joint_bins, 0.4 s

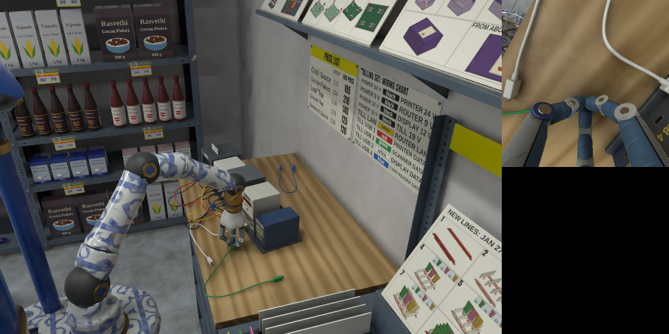R joints -34 39 -24 88 23 60 3, 542 177 882, -5 8 -100, 100 -1 -5, 3, tips 0 -8 147, 6 5 146, -11 6 146. Torso joints 477. Base. Camera 119 -898 1790, 38 80 -46, 90 -43 -2

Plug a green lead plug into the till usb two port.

153 133 140 119 147 144 106 7 128 128 128 132 127 130 132 126 127 128 128 128 128
